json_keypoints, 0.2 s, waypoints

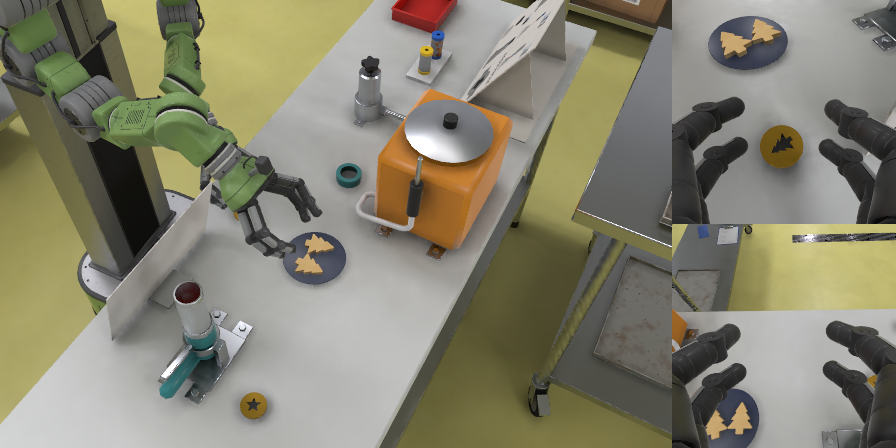R 668 -307 275, 79 -4 -61, -5 -100 0, 66, tips 18 -41 147, 18 41 147, -18 41 147, -18 -41 146. L 436 -140 68, 70 -39 -60, -49 -87 0, 61, tips 18 39 147, 18 -39 147, -18 -39 147, -18 39 147. Base. Camera 1018 -895 1187, -26 55 -80, 90 43 0
{"right": {"points": [573.0, -303.1, 348.7, 669.7, -264.4, 275.2, 665.6, -350.3, 274.9], "thumb": [18.0, -41.2, 146.7], "index": [18.4, 40.8, 146.6], "middle": [-18.4, 41.0, 146.9], "ring": [-18.4, -41.0, 146.3]}, "left": {"points": [351.7, -93.7, 140.2, 415.8, -175.7, 67.9, 455.5, -104.7, 68.3], "thumb": [18.4, 38.7, 146.5], "index": [18.4, -38.6, 146.6], "middle": [-18.4, -38.6, 146.6], "ring": [-18.4, 38.6, 146.6]}, "base": [0.0, 0.0, 0.000]}

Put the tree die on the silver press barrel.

{"right": {"points": [572.9, -303.1, 348.9, 669.6, -264.3, 275.4, 665.5, -350.5, 275.1], "thumb": [18.1, -41.5, 146.7], "index": [18.4, 40.7, 146.6], "middle": [-18.4, 41.4, 146.9], "ring": [-18.4, -41.3, 146.3]}, "left": {"points": [357.9, -95.5, 128.9, 422.0, -177.7, 57.0, 461.4, -107.2, 57.0], "thumb": [18.4, 38.0, 146.8], "index": [18.4, -38.9, 146.6], "middle": [-18.4, -38.9, 146.6], "ring": [-18.4, 38.9, 146.6]}, "base": [0.4, -0.3, 0.000]}
